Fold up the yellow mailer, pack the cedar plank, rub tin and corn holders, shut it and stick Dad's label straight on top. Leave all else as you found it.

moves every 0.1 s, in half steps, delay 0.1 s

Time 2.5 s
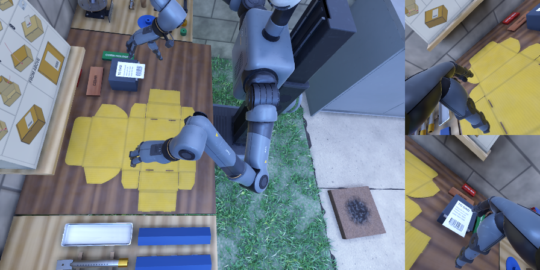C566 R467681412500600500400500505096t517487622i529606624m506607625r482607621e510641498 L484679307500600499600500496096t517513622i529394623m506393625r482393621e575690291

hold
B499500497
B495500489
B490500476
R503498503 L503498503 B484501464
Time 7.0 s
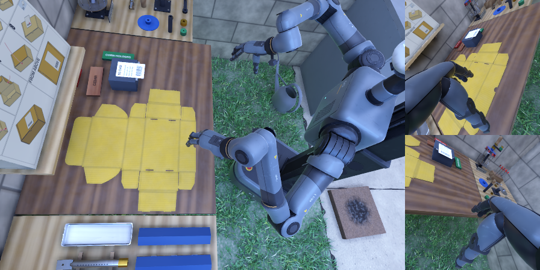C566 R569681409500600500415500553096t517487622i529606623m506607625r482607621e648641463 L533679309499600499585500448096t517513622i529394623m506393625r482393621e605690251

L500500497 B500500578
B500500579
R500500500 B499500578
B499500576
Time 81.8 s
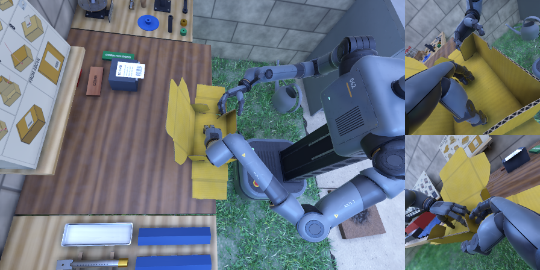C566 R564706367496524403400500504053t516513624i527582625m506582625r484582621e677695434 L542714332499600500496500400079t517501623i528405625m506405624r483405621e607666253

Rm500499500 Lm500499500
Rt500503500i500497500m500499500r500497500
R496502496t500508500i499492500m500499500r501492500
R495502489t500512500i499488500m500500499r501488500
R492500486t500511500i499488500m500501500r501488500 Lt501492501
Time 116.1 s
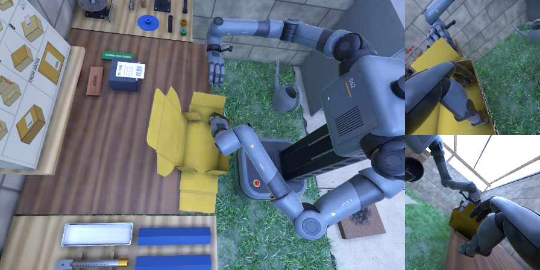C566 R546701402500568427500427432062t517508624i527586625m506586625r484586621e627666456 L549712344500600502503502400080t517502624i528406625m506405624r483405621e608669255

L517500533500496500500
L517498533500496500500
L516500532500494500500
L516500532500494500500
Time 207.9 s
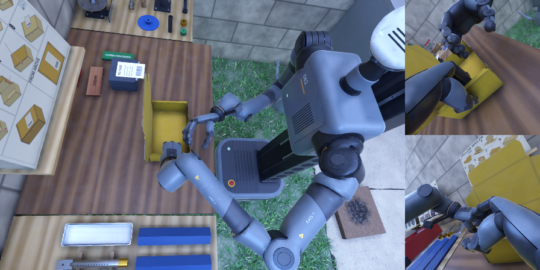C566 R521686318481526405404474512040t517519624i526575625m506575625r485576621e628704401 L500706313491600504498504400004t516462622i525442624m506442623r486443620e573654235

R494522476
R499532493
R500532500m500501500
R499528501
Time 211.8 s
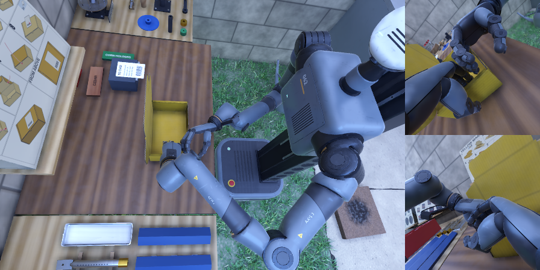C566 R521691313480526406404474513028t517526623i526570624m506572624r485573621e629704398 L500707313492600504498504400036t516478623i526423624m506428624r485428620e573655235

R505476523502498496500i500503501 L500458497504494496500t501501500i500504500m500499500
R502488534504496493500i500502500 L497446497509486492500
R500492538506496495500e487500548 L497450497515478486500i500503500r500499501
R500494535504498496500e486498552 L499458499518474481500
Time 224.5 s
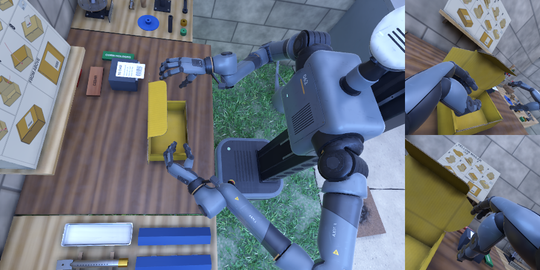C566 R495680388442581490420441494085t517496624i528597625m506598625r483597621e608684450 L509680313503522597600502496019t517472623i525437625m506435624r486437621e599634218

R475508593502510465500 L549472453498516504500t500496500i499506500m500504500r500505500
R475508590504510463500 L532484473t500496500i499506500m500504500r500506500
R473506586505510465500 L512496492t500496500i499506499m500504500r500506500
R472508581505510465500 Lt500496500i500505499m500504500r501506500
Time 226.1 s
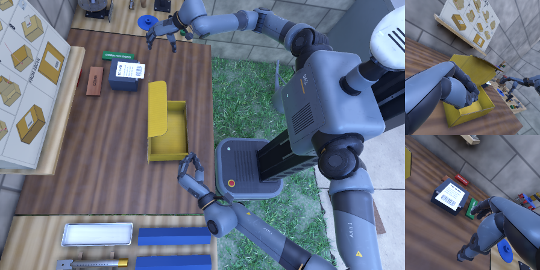C566 R484684428497600501400497509085t517496624i528597625m506598625r483597621e590662461 L518675305511523597599504488000t516457623i524449625m506450624r487448621e604625217

Li500501499
hold
Lt500498499m500501500
L500500500 B503500501
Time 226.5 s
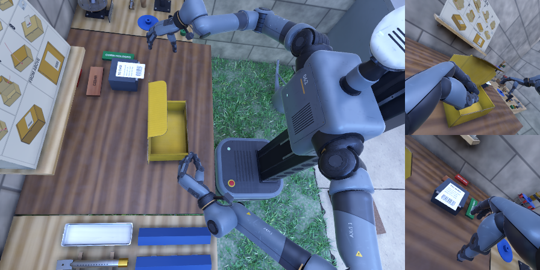C566 R485684428497600500400497509085t517496624i528597625m506598625r483597621e590662461 L518675305511523597599504488000t516460623i524448625m506449624r487448621e604625217

B512500506
R499502499 B527500513
B541501520
B551501525
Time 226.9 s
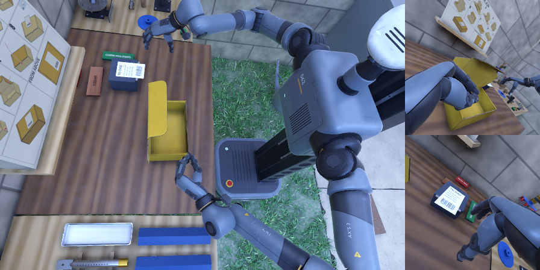C566 R476683424496600500400496506085t517496624i528597625m506598625r483597621e576662459 L512675302508523597599505491000t516460623i524448624m506450624r487448621e597625216

B555501526
R499498499 B553501524
Li500502499 B545501521
Lt501497499 B532501515
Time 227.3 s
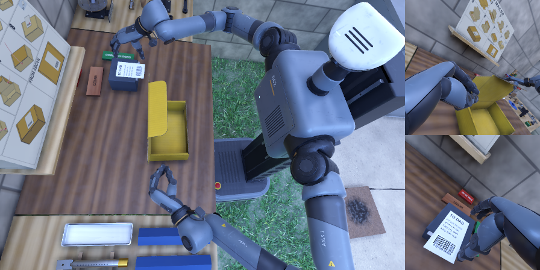C566 R445684410497600500400497498085t517496624i528597625m506598625r483597621e544662453 L490676291501523597600504498000t516460623i524448624m506450624r487448621e584625212

R507498502 Li500502500 B517500507
R508496503
Lt501497500i500503500
Li500503499
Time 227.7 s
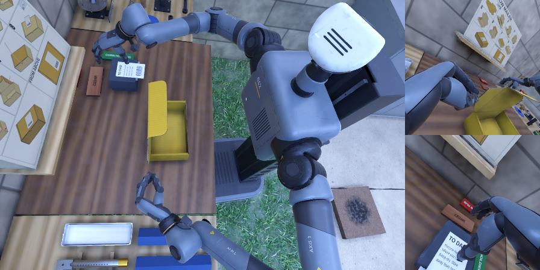C566 R438684406497600500400497496085t517496624i528597625m506598625r483597621e539662451 L486675287499523597600504500000t516459623i524448625m506450624r487448621e582625211

hold
hold
hold
hold
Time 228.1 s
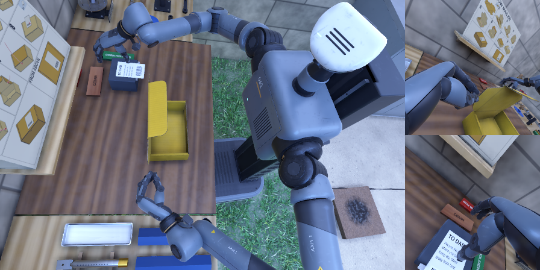C566 R438684406497600500400497497085t517496624i528597625m506598625r483597621e539662452 L485675288499523597600504500000t516459623i524448625m506450625r487448621e582625211

hold
Lt500498499
Li500502499
hold
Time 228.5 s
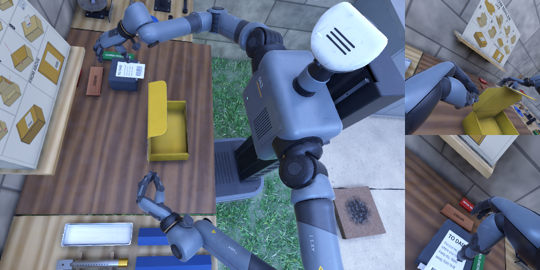C566 R438684406497600500400497496085t517496624i528597625m506598625r483597621e539662452 L486675288499523597600504500000t516459623i524448625m506450625r487448621e582625211

R487504501
R455516504
R426526503
R412524495 Lt501497499i500503499
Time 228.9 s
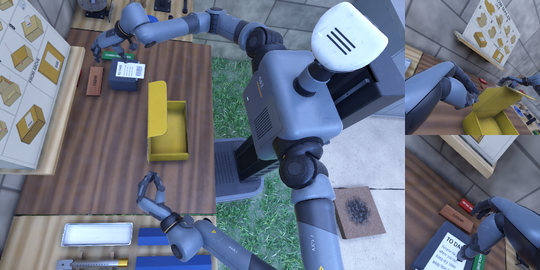C566 R432686407497600500400497496085t517496624i528597625m506598625r483597621e533662447 L486675288499523597600504500000t516459623i524448625m506450625r487448621e582625211

R414522488
R423528485499498501500
R441542481
R472558474
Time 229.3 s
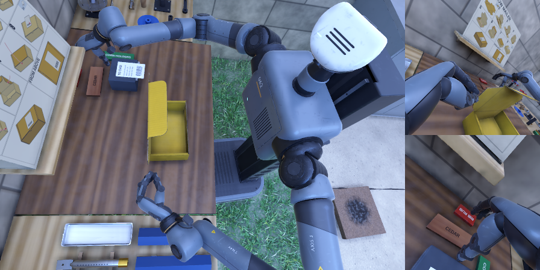C566 R414693404498600499400498496085t517496624i528597625m506598625r483597621e521663436 L486675288499523597600504500000t516459623i524448625m506450625r487448621e582625211

R495566472
R503564483 Li500502499
R503550494
R501528499
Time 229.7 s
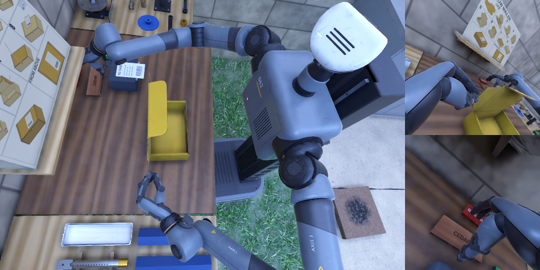C566 R412706400497600500400497495085t517496624i528597625m506598625r483597621e522668433 L486675288499523597600504500000t516459623i524448625m506450625r487448621e582625211

hold
hold
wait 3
R501498501
hold
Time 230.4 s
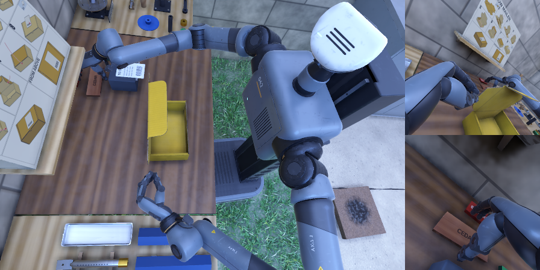C566 R412708400497600500400497495085t517496624i528597625m506598625r483597621e522669433 L486675288499523597600504500000t516459623i524448624m506450625r487448621e582625211

hold
hold
R500514497501502499500t500503500i500496500m500496500r500495500
R500530497t500509500i499490500m500491500r501490500
R500534497500502500500t500510500i499488500m500489500r501488500
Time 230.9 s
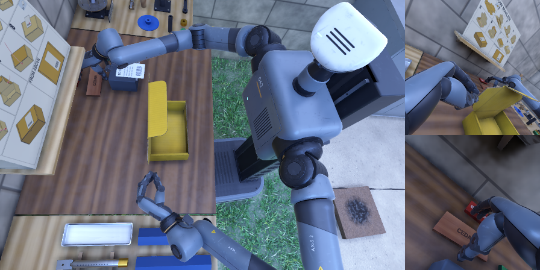C566 R413710399498600500400498496082t517497624i528595625m506596625r483595621e522670432 L486675288499523597600504500000t516459623i524448624m506450625r487448621e582625211

R500530500t500509500i499489500m500488500r501488500
R501518501t500509500i499489500m500488500r501488500
Rt500509500i500495500m500490500r500495500
R501502499t500509500i500495500m500494500r500495500
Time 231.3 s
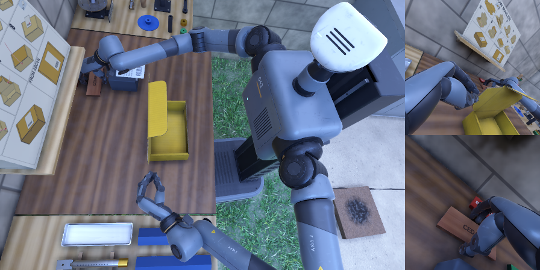C566 R413715399497600500400497497057t517508624i527581625m506581625r484580621e523671431 L486675288499523597600504500000t516459623i524448624m506450625r487448621e582625211

Rt500499500i500498500m500499500r500495500
Rt501512499i499491499m500496499
Rt502526496i499485498m500492498
R500502500t503535493i499482496m500490497r500496499
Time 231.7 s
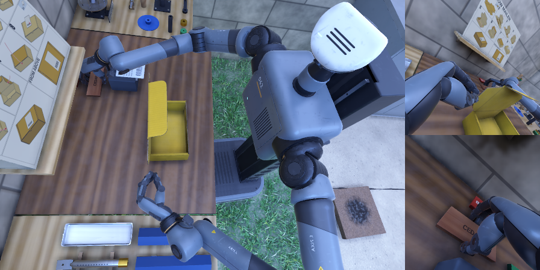C566 R413715399497600500400497497051t517510624i526577625m506578625r485577621e523671431 L486675288499523597600504500000t516459623i524448624m506450625r487448621e582625211

Rt502533493r500495499
Rt502533493i498480496m500488497
R500498500t502530494i499483497m500489498r500496499
R500474503t502527495i499485497m500490498r500497500
R501448510t502523496i499486498m500491498
R508424523t501520497i499488498m500492498r500498500
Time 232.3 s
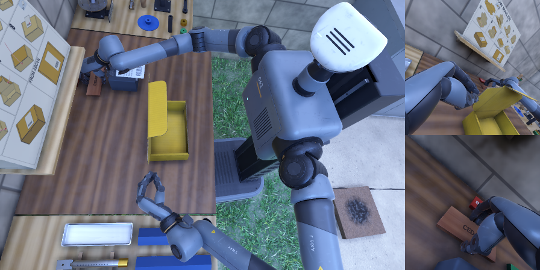C566 R413713399498600500400498497049t517511624i526577625m506577625r485576621e523670432 L486675288499523597600504500000t516459623i524448624m506450625r487448621e582625211

R515412536t501517498i499490499m500493499e506464538
R521408540t501516499i499491499m500494499
R527416535t501515499i499492499
R519450520
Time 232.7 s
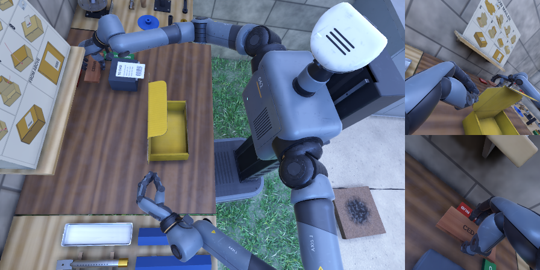C566 R416693407497600500400497497050t517510624i526577625m506577625r485576621e525662441 L486675288499523597600504500000t516459623i524448624m506450625r487448621e582625211

R505482506r500499500
Rt501517499
Rt501517498
hold
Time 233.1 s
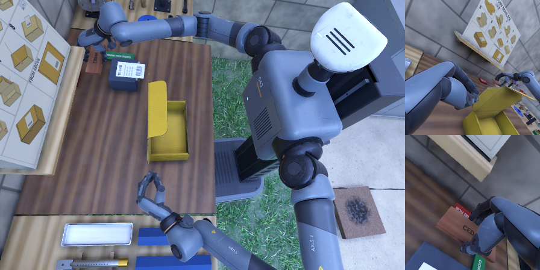C566 R418689409497600500400497497050t517510624i526577625m506577625r485576621e525661442 L486675288499523597600504500000t516459623i524448624m506450625r487448621e582625211

Rt502518498i499491499r500498500
Ri499490498 B496500500
B483500500
B468500499
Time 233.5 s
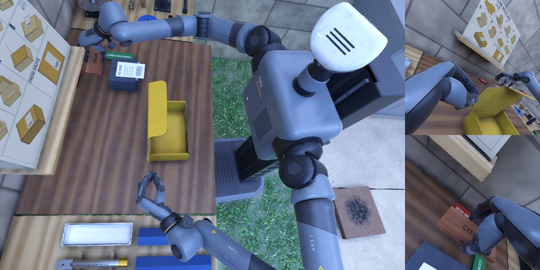C566 R419689408498600500400498497050t517510624i526577625m506577625r485576621e528661442 L487676288499523597600504500000t516459623i524448624m506450625r487448621e585625212

B459500498
B460500498
B470500498
B485500499
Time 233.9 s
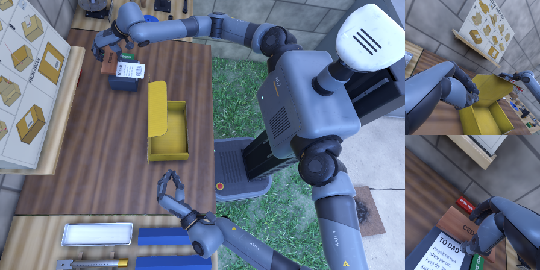C566 R435688411497600500400497497050t517510624i526576625m506577625r485576621e541661444 L503675290499523597600505500000t516459623i524448624m506450625r487448621e598625214

hold
hold
hold
hold
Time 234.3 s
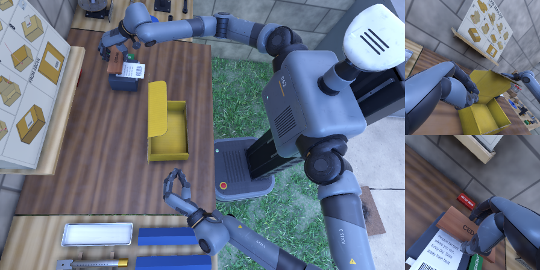C566 R437689412498600500400498497050t517510624i526576625m506577625r485576621e545661445 L505676291499523597600504500000t516459623i524448624m506450625r487448621e601625214

hold
hold
hold
hold
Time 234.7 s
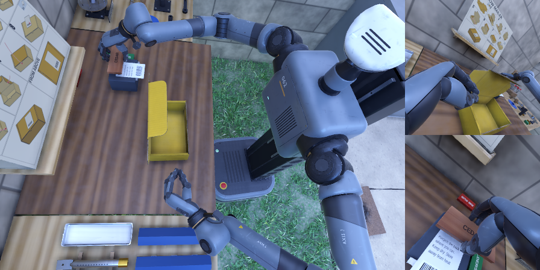C566 R438689411497600500400497497050t517510624i526576625m506577625r485576621e545661445 L506675291499523597600504500000t516459623i524448624m506450625r487448621e602625214

hold
R544494508500498497500
R586492515502496496500
R603490519500496494500
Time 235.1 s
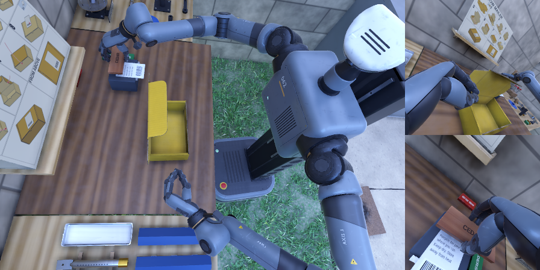C566 R444688412499600500400499496050t517510624i526576625m506577625r485576621e552662450 L505676290499523597600504500000t516459623i524448624m506450625r487448621e602625214

R604490517500496494500
R602494509500496492500
R600498499500496492500
R602502489500498492500
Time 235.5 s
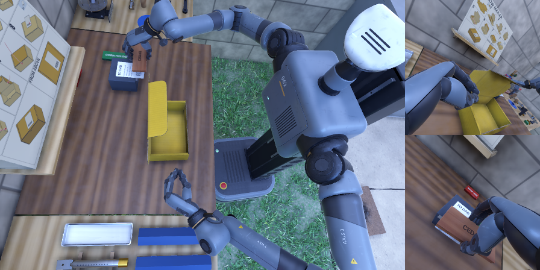C566 R466686415502600500400502493050t517510624i526576625m506577625r485576621e569660460 L506675291499523597600504500000t516459623i524448624m506450625r487448621e602625214

R601504479502500490500
R594504463502500490500
R582504450500500492500
R555504427t501519498r500498499
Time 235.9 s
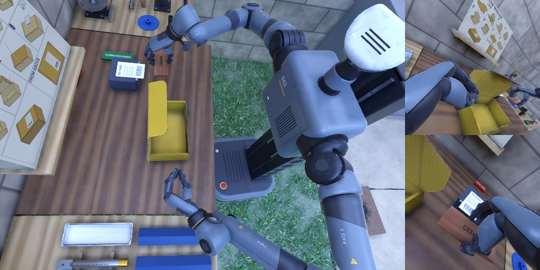C566 R488687409507600501401507493050t517510624i526576625m506577625r485576621e579660463 L506675291499523597600504500000t516459623i524448624m506450625r487448621e602625214

R530504406
R517502399500498497500
R513502397
R511504398
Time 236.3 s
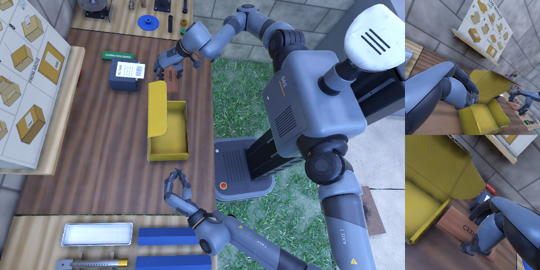C566 R494687388509600501401509493050t517510624i526576625m506577625r485576621e566662458 L506675291499523597600504500000t516459623i524448624m506450625r487448621e602625214

R511506398499500501500
R511508398498500504500
R510512397498500507500
R509514398498500507500
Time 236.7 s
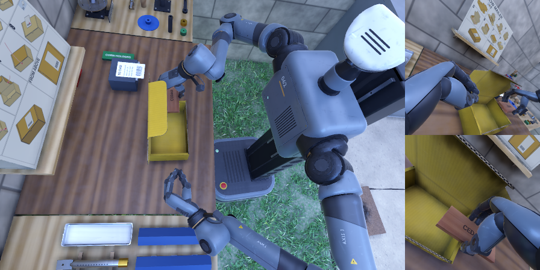C566 R496689366507600501400507493050t517510624i526576625m506577625r485576621e551669445 L506675291499523597600504500000t516459623i524448624m506450625r487448621e602625214

R510516403498500507500
R507528414498500507500
R503544431497500506500
R498558460497500506500
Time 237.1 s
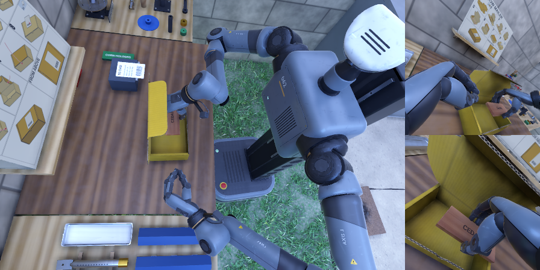C566 R497695345501600501400501493050t517510624i526576625m506577625r485576621e542674430 L506675290499523597600504500000t516459623i524448624m506450625r487448621e602625214

R495568486497498506500e514512503
R494566500498498504500e517508512
R496556504e517510509
R497544503e513508505
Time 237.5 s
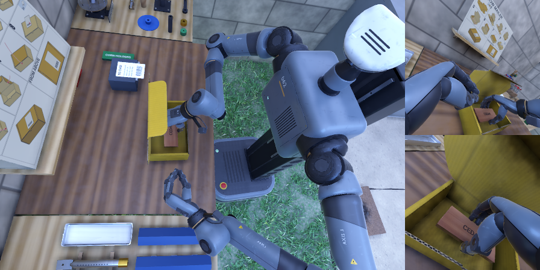C566 R496709342498600500400498492050t517510624i526576625m506577625r485576621e545677431 L506675291499523597600504500000t516459623i524448624m506450625r487448621e602625214

R499532501
R500518500
hold
Rt501518498i500491499m500493498r499500500
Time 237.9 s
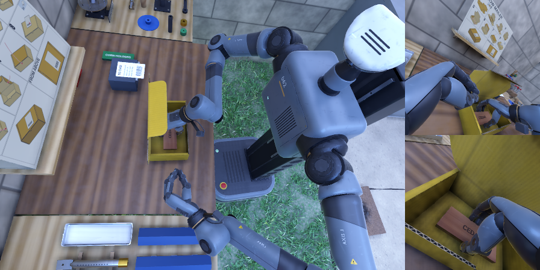C566 R496714342497600500400497492050t517510624i526576625m506577625r485576620e547678431 L506675291499523597600504500000t516459623i524448624m506450625r487448621e602625214

R499504501500502500500
hold
Rt501520498i500490499r499499500
Rt501515499i500493499m500495499
R500502500t500505500i500498500m500498500r500499500
Rt500499500i500501500m500501500r500501500
Rt500499500i500501500m500501500r500502500 Lt500498499
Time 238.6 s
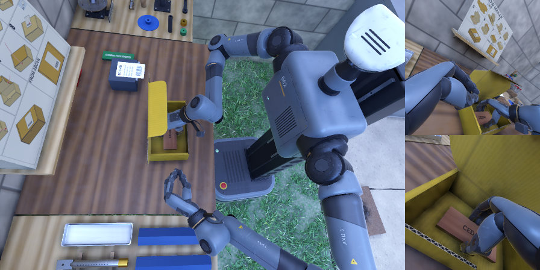C566 R496714342497600500400497493053t517508624i526578625m506578625r485577620e547678431 L506675291499523597600504500000t516459623i524448624m506450625r487448621e602625214

Rt500498500i500502500m500502500r500503500
Rt500498500i500503500m500503500r500503500
Rt500494500i501508500m500508500r499507500
Rt500488500i501513500m500513500r499512501
Rt501485499i501513500m500513500r499513501
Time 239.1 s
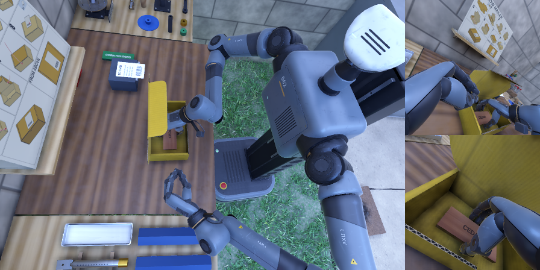C566 R496714342497600500400497493064t516504624i527585625m506585625r484584621e546678431 L506675291499523597600504500000t516460623i524448624m506450625r487448621e602625214

Rt501486499 Lt501497500i500503500
Rr500505500
Rt500501500 Li500503499
Rt500505501
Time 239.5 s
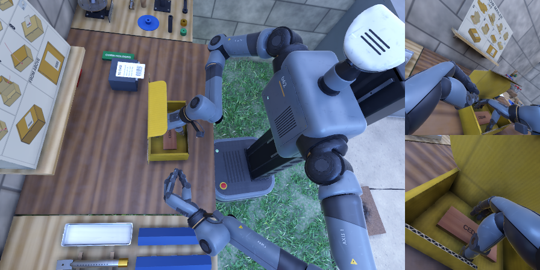C566 R496714342497600500400497493086t517491623i528594625m506594625r483594621e547678431 L506675291499523597600504500000t516460624i524449625m506450625r487448621e602625214

Rt500506501
hold
hold
Rt499502500 Lt501497499
hold
Li500502499
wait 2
Lt500498499
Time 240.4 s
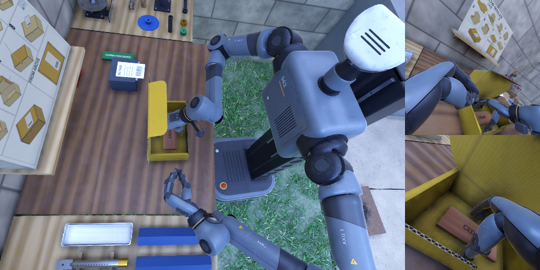C566 R496714342497600500400497493080t516497624i528594625m506594625r483594621e547678431 L506675291499523597600504500000t517459623i524448625m506450625r487448621e602625214

R500498500
hold
R501492501
R501466501t500501500
R504436502500500497500t500502500
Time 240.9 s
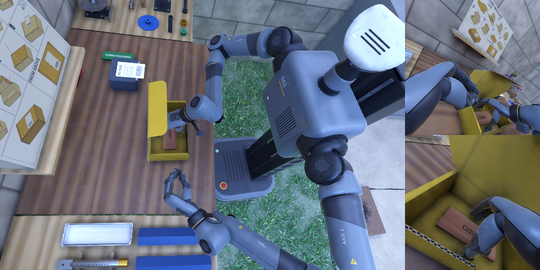C566 R496713342498600500400498493080t516497624i528594625m506594625r483594621e546678431 L506675291499523597600504500000t516459623i524448625m506450625r487448621e602625214

R508416509500498494500 Lt501497499i500503499
R509410521502498493500e481472509
R503430555502500493500e500468535
R495458585502500493500
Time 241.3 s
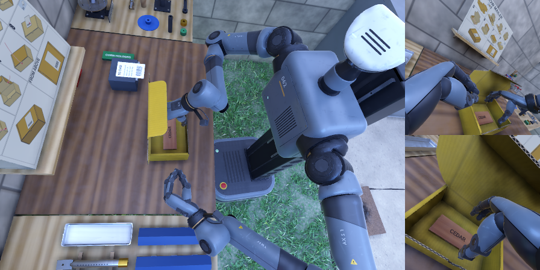C566 R497693348502600500400502493078t517499624i528594625m506594625r483594621e544672434 L506675290499523597600504500000t516459623i524448625m506450625r487448621e602625214

R493476600500500492500
R491480602500500492500
R491484602502500493500
R489486602
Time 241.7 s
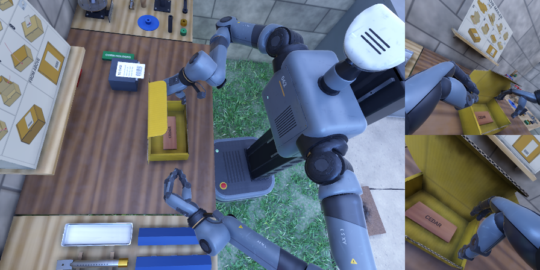C566 R496689371508600500401508493078t517499624i528594625m506594625r483594621e556666450 L506675291499523597600504500000t516459623i524448625m506450625r487448621e602625214

R489490602
R488494604
R488496604500502500500
R484498603
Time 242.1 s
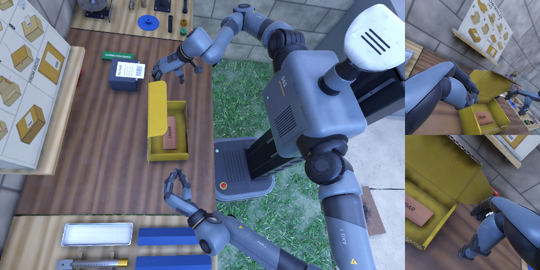C566 R494687391509600500401509493078t517499624i528594625m506594625r483594621e569660460 L506675291499523597600504500000t516459623i524448625m506450625r487448621e602625214

R472498595500502503500e552482520
R454496585497504506500
R429496562496504507500
R410496538497504508500
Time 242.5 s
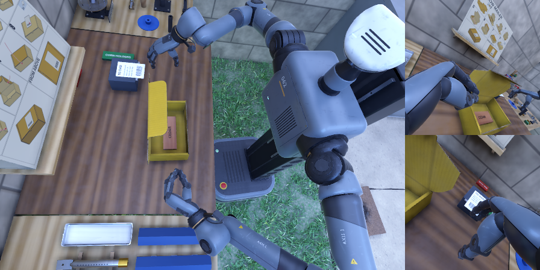C566 R486687410506600497400506494078t517499624i528594625m506594625r483594621e580657464 L506675291499523597600504500000t516459623i524448625m506450625r487448621e602625214

R400496525495504510500
R398498520494504511500
R399502515494506508500
R396504512496506507500
